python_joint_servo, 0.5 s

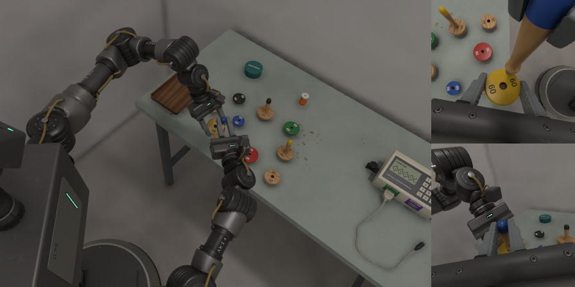R joints 73 -13 -63 58 -31 20 -121, 548 323 280, -9 100 1, 100 9 -3, 18. L joints 87 66 -66 109 -82 5 -104, 535 375 178, 35 -33 -88, -83 -54 -13, 58. Torso joints 658. Camera 419 -296 1120, 10 54 -84, 99 -10 5
right.servo_j([1.266, -0.228, -1.091, 1.005, -0.532, 0.357, -2.117])
right.gripper.move(0.018)
left.servo_j([1.513, 1.145, -1.151, 1.907, -1.424, 0.088, -1.812])
left.gripper.move(0.058)
torso.move(0.658)

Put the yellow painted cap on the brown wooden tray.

right.servo_j([1.262, -0.221, -1.093, 1.015, -0.527, 0.355, -2.126])
right.gripper.move(0.000)
left.servo_j([1.622, 1.082, -1.254, 1.865, -1.438, 0.126, -1.836])
left.gripper.move(0.048)
